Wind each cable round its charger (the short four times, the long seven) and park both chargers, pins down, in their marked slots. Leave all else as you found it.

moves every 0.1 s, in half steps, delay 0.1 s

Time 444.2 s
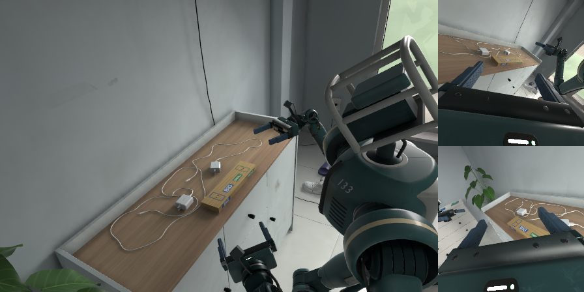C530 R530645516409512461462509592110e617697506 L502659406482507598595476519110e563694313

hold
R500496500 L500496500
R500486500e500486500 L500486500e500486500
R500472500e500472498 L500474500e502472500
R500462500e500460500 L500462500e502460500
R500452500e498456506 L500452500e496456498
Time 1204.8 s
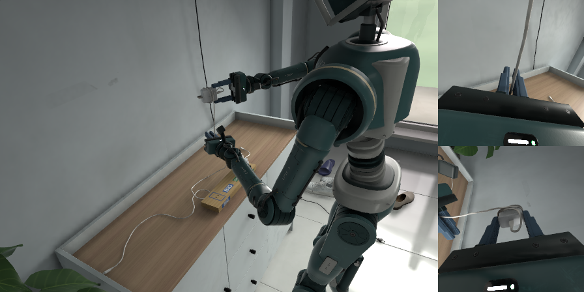C530 R487602529410500456500400499050e606599582 L479649534457500590589516542008e528646413

L498510498
L500512498502500498500
L502512498
L500512496
L500510496
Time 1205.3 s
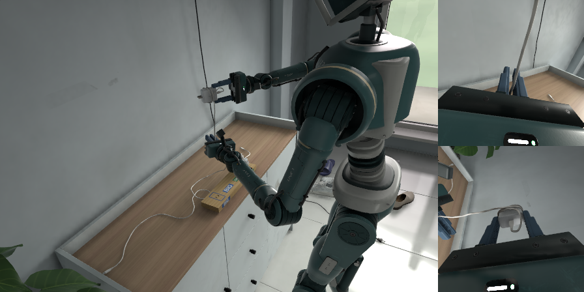C530 R487602529410500456500400500050e606599582 L479652533457500590589515542008e534648415

L500508498
hold
hold
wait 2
L500500498
L502502494
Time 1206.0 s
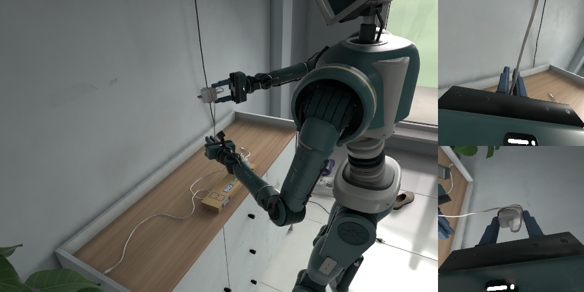C530 R487602529410500456500400500050e606599582 L479653533457500590589515542008e536648416

L504504492
L505504490
L506504492
L504506492
L504504492
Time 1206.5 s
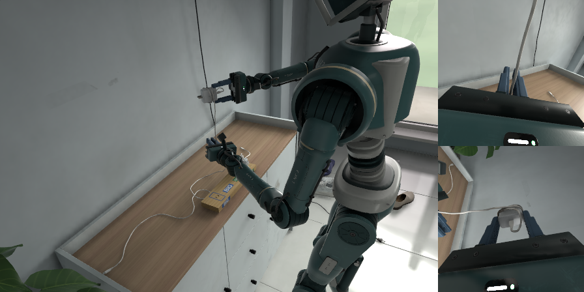C530 R487602529410500456500400500050e606599582 L480654531457500590589515542008e537649414

L503504490
L503504490
L506506492
L506506492
L504506492
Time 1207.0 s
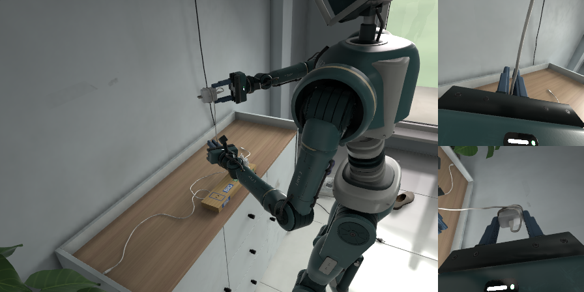C530 R487602529410500456500400499050e606599582 L482656529457500590590514542008e540649413

L504506492
L504506492
L503506490
L503506490500498500500
L504506492
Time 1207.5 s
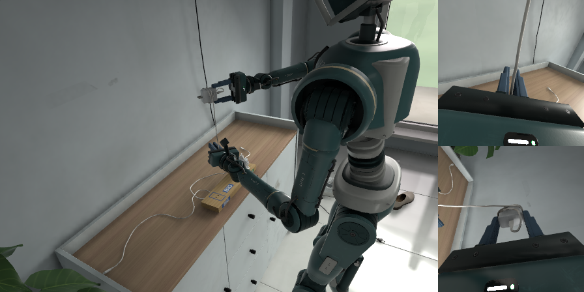C530 R487602529410501456500400499050e606599582 L482657526457501590589514542008e543650412

L506506492
L506508492
L504508492
L502508492
L504508492
